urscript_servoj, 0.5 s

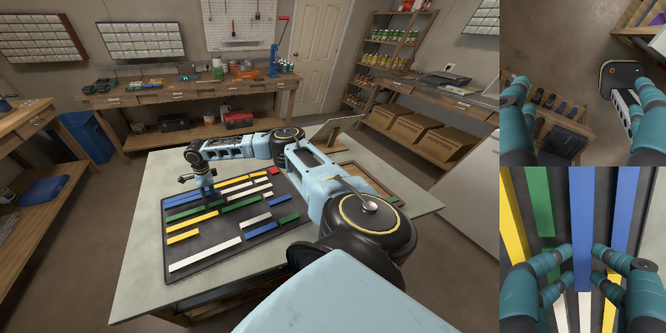R joints 79 44 -95 75 85 -76 57, 550 -273 51, 0 0 -100, 91 -41 0, 16, tips 19 -17 130, 19 16 130, -19 16 131, -19 -17 130. L joints 69 82 -44 108 -85 115 -64, 394 412 303, 0 0 -100, 0 -100 0, 112, tips 19 66 131, 19 -66 131, -19 -66 131, -19 66 131. Torso joints 727. Base. Head -47 42. Camera 111 -60 614, 50 -55 -67, -73 -68 0
servoj([1.3716, 0.7645, -1.6502, 1.3095, 1.4805, -1.3227, 0.9873]) # right
rq_move(218) # right
set_thumb([0.019, -0.017, 0.130]) # right
set_index([0.019, 0.016, 0.130]) # right
set_middle([-0.019, 0.016, 0.131]) # right
set_ring([-0.019, -0.017, 0.130]) # right
servoj([1.2112, 1.4332, -0.7707, 1.8807, -1.4765, 2.0065, -1.1216]) # left
rq_move(0) # left
set_thumb([0.019, 0.066, 0.131]) # left
set_index([0.019, -0.066, 0.131]) # left
set_middle([-0.019, -0.066, 0.131]) # left
set_ring([-0.019, 0.066, 0.131]) # left
set_torso([0.727])
set_base([0.000, 0.000, 0.0000])
set_head([-0.8247, 0.7325])

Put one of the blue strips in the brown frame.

servoj([1.3958, 1.1982, -1.6405, 1.7420, 1.4648, -1.3502, 1.2992]) # right
rq_move(252) # right
set_thumb([0.019, -0.006, 0.126]) # right
set_index([0.019, -0.001, 0.123]) # right
set_middle([-0.019, -0.003, 0.122]) # right
set_ring([-0.019, 0.001, 0.123]) # right
servoj([1.2101, 1.4338, -0.7713, 1.8805, -1.4771, 2.0049, -1.1226]) # left
set_base([0.000, 0.000, 0.0002])
